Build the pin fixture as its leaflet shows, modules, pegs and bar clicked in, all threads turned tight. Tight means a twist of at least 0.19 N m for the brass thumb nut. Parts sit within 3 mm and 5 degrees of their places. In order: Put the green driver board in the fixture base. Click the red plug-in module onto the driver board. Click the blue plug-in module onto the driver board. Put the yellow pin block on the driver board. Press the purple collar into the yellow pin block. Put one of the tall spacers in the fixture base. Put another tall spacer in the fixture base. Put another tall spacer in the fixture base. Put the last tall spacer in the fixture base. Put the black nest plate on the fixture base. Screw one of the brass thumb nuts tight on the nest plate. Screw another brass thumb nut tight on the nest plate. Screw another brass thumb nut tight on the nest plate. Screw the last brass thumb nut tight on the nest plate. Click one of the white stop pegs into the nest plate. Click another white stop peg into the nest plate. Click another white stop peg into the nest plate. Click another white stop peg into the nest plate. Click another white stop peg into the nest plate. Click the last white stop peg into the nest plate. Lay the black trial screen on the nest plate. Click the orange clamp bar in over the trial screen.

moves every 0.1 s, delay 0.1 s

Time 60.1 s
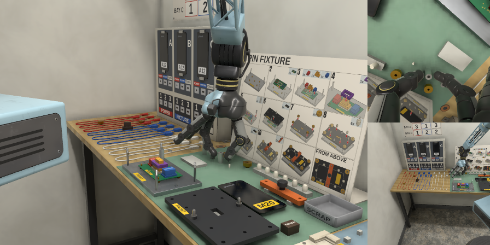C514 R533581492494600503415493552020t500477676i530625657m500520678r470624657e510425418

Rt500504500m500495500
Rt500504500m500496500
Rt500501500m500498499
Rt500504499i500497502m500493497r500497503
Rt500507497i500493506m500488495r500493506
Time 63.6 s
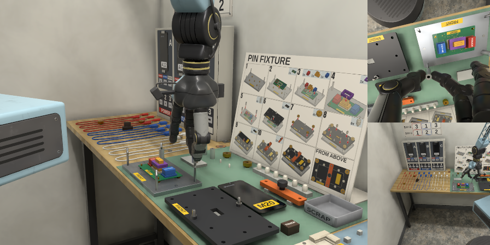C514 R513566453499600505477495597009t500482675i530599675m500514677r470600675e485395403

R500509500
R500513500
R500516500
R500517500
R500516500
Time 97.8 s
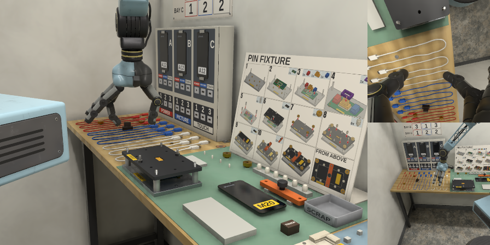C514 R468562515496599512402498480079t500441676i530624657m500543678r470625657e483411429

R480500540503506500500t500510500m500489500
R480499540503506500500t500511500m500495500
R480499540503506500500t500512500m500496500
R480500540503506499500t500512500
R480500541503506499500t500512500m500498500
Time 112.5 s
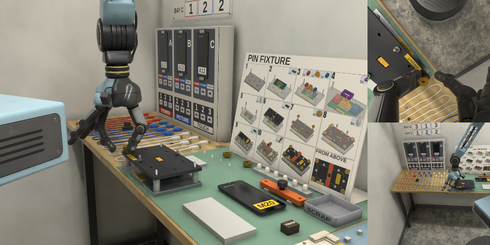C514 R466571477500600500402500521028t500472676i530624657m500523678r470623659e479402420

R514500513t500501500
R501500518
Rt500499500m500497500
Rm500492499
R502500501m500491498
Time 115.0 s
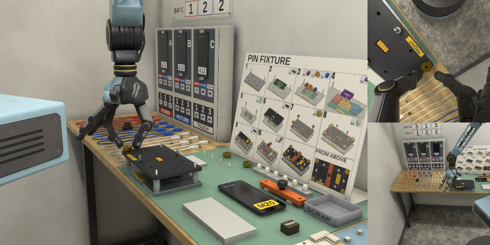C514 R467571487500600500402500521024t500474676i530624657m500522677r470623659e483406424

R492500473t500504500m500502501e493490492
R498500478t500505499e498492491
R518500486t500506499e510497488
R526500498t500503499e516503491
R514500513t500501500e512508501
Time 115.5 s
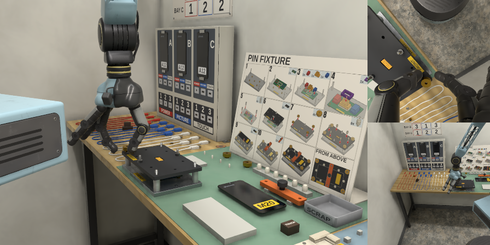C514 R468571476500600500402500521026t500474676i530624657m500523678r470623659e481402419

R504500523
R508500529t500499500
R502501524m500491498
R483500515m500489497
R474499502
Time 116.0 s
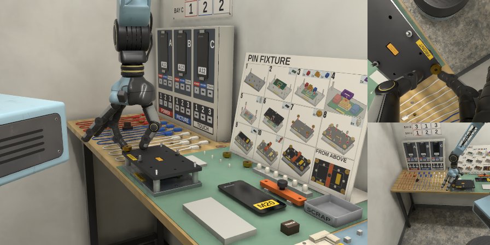C514 R473571486499600500402499521030t500475676i530624657m500527679r470623659e486407422

R485500486m500499500
R496500476m500501501
R492500473
R498500479t500505499m500501500
R518500486t500506499
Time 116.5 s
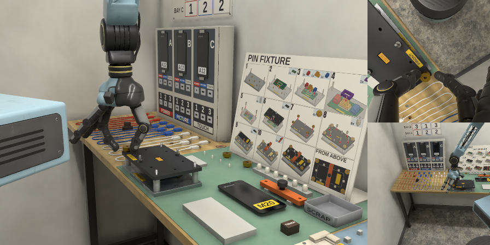C514 R466571479500600500402500521029t500471677i530624657m500523678r470623659e480403421

R526500497t500503499
R514500513t500501500
R504500524
R508499530t500499500
R502500523m500491498
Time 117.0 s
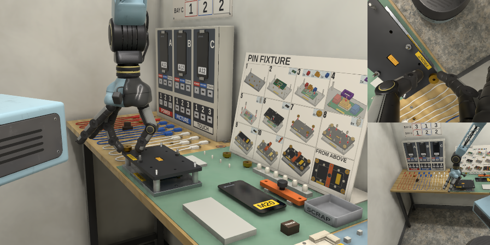C514 R472571478499600499402499521030t500475676i530624657m500529679r470623659e485404420

R483500514m500489498
R474500502
R485500487m500499500
R495499477m500501500
R492500472m500502500
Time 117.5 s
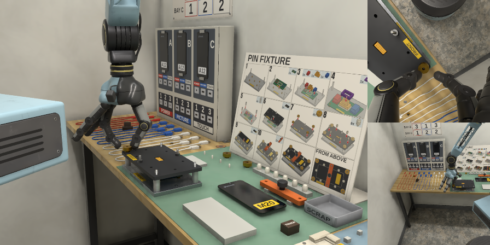C514 R467571485500600500402500521027t500472676i530624657m500521678r470623659e481405423

R498500478t500505499
R518500486t500506499
R526500498t500503499
R515500513t500501500
R502500518
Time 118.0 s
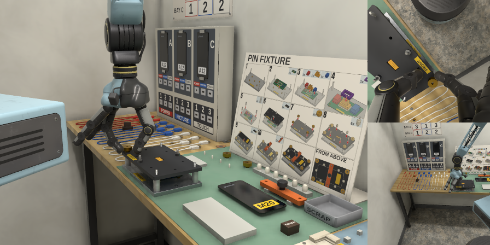C514 R472571476500600500402500521025t500475676i530624657m500523678r470623658e483402418

R500500515m500497500
Rm500492498
Rm500490498
Rm500489498
R505500505m500487497
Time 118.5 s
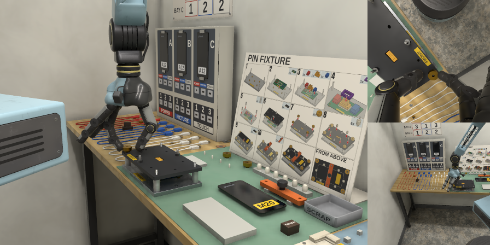C514 R471571481500600500402500521032t500475676i530624657m500530679r470623658e484404420

R510500515m500486497e508507503
R502500519m500485496e504508507
R483500514m500484496e491503511
R475499501m500490497e485497508
R485500486m500503501e489492499
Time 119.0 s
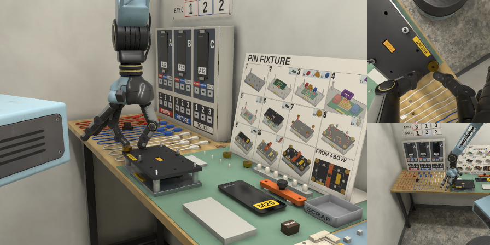C514 R470571487499600500402499521020t500475676i530624657m500518676r470623658e484407423

R496500477m500507502e494490492
R492501472m500508502e493490492
R497501478e498493491
R517500486t500505499e510497488
R526500498t500502499e516503491
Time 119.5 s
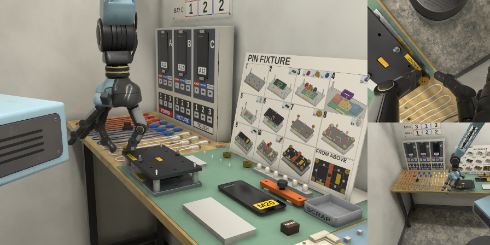C514 R465571477500600500402500521026t500473676i530624657m500522678r470623658e480402420

R515500513e512507501
R504500523e507510508
R508499530
R503501524m500491498
R483501515m500489498
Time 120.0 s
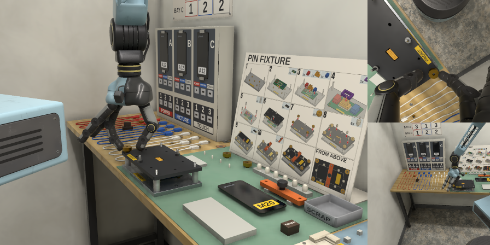C514 R472571482500600500402500520034t500475675i530624657m500532680r470623658e486406420

R474499504
R487499492m500499500
R503500485501500501500m500501500
R507501484501500503500
R504501490501500503500t500501500
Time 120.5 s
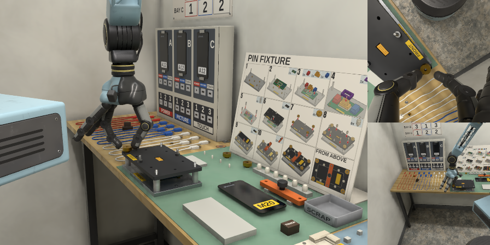C514 R468571484500600500402500521025t500474676i530624657m500522678r470623658e483405422

R502501496m500501500
hold
R500500500
hold
Rt500503500m500497500r500502498
R500501500t500504500m500495500
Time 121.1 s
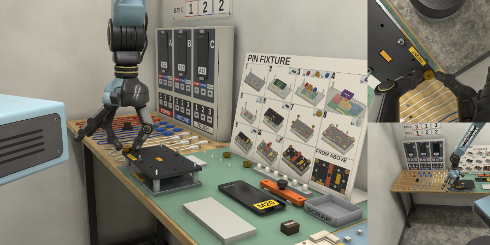C514 R469571482497600501402497521024t500476676i530624657m500522678r470623659e485405420

Rt500504500
Rt500505499i500499501m500491497r500501499
Rt500518492i500494505m500471486r500499501
Rt500530485i500493506m500455473r500495504
R500501500500505501500t500533482i500492506m500451468r500492506
R500501500500512501500t500533483i500492506m500451469r500491507
R499501500500517500500i500492506r500492506
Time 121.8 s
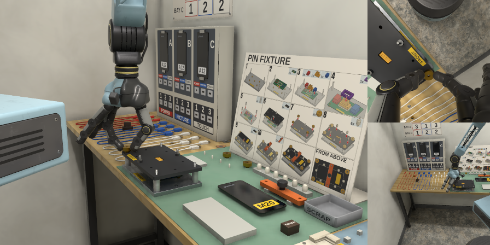C514 R469572481497600501404496526018t500479674i530617664m500520677r470616664e485405420

R499500500500519500500i500492505r500492505
R500501500500519500500i500492505r500493504
R500501500500519500500i500492505r500494504
R500500500500519500500i500492505r500493504
R500501500500519500500t500531484i500492505
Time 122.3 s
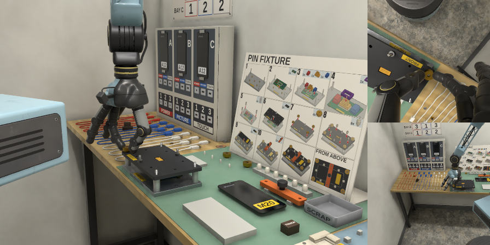C514 R469572482497600502418497558016t500480674i530605671m500519677r470606671e479403422

R500501500500515500500i500494503r500497501
Rr500497501
R500501500500502500500r500497501
Ri500498501r500495502
hold
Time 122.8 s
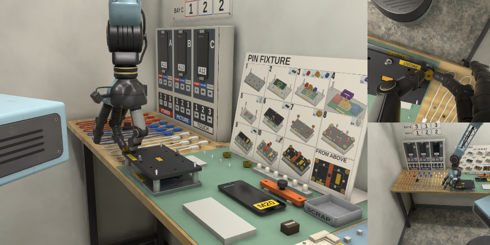C514 R469572482498600503430497571016t500480674i530597675m500519677r470598675e476402423

R500501500500504500500
R500501500500512500500
R500501500500518500500
R500500500500519500500
R500500500500519500500
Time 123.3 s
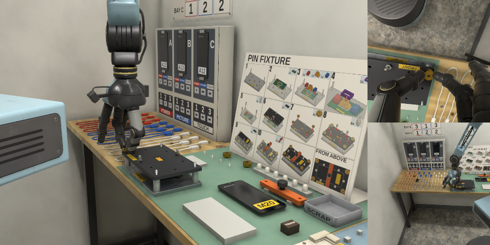C514 R469572482498600503441497581016t500480674i530596676m500519677r470596676e473401424

R500501500500520500500
R500501500500520500500
R500501500500520500500
R500501500500515500500
R500501500500507500500
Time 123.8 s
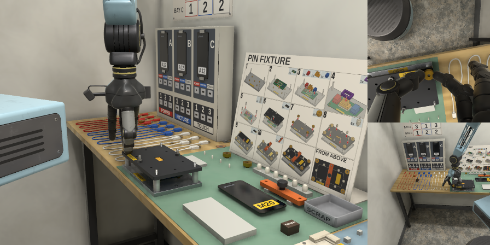C514 R469572482499600503476497597016t500480674i530596676m500519677r470596676e467400426

hold
R500501500500501500500
hold
R500501500500504500500
R500501500500510500500
R500501500500514500500
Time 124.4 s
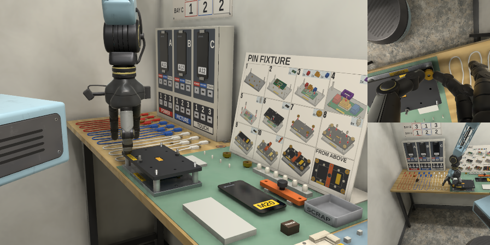C514 R469572482500600503481497598016t500480674i530596676m500519677r470596676e466400426

R500501500500515500500
R500501500500515500500
R501501500500516500500
R501501500500513500500
hold
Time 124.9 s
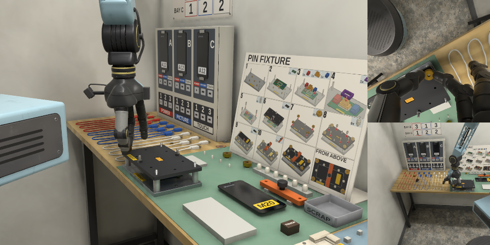C514 R469572482500600503509497600016t500480674i530596676m500519677r470596676e462399428

hold
R500500500t500524489m500461479
R500499500t500508497m500486495
Rt500499500m500499500
R500498500m500501500
Rt500499500
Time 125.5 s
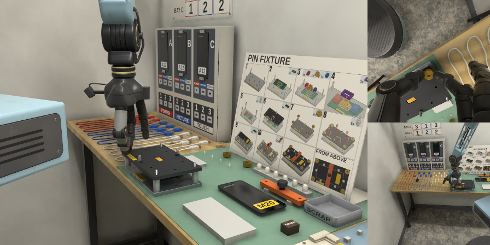C514 R469571482501600503512497599018t500479674i530596676m500520678r470596676e461399428

R500498500500499500500m500500499
R500499500500493500500t500499499m500500499
R500499500500486500500
R501499499500477500500t500499500
R501500500501470500500
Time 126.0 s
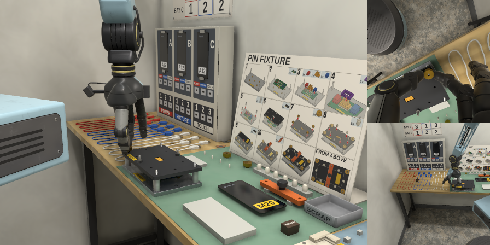C514 R469571482500600503502497600021t500477674i530596676m500521677r470596676e462398427

R500500500501467501500t500501500
R500500500500467501500t500501500
R501500500500467500500
R500500500500467500500
R499500500500467500500
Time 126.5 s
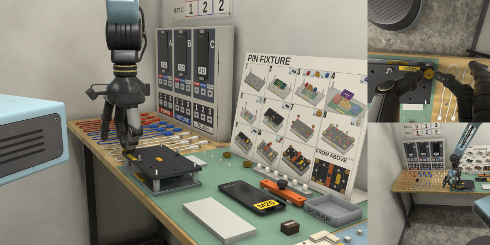C514 R469571482498600503445496583021t500477674i530596676m500522677r470596676e472400423

R500500499500468500500i500502499m500501500r500502499e523507493
R500500500500468500500t500499501i500508496m500502501r500508496
R501500500500469500500i500509495r500510495
R500500500500475500500t500498501i500513493r500513493
R500500500500484500500i500510494m500501500r500510494
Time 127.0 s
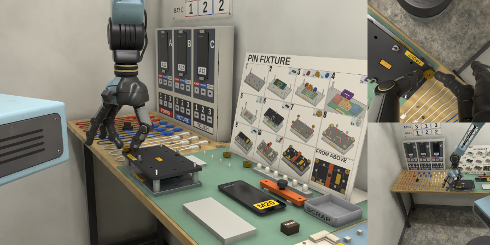C514 R469571482497600501407497536023t500476675i530602673m500523678r470602673e483404420

R500502500500492500500t500498501i500513491m500501500r500512492
R499503500t500498501i500510492r500512491
Rt500498501i500511491m500501500r500511492
R500501500r500508494
Ri500505496
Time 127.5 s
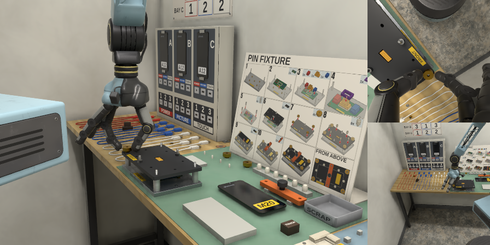C514 R469571482497600501402497521026t500475676i530617663m500524678r470618663e486405420

Rt500499500
Rt500501500i500502498m500499500r500501499
Rt500505500m500496500
R500501499
Rm500496500
R500501500500500501500t500501500m500500501
